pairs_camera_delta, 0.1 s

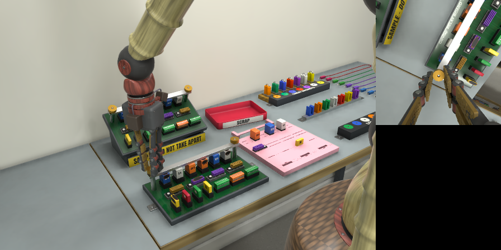R -98 105 881, 6 89 46, 87 17 -46, 24. Base. Camera 589, -6 -89 -46

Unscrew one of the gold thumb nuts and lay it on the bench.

position x=+1 y=-1 z=+0 rotation rx=-1.7 ry=-25.7 rz=-13.3 grip=-10 | base forward=+0 left=+0 turn_left=+0.0
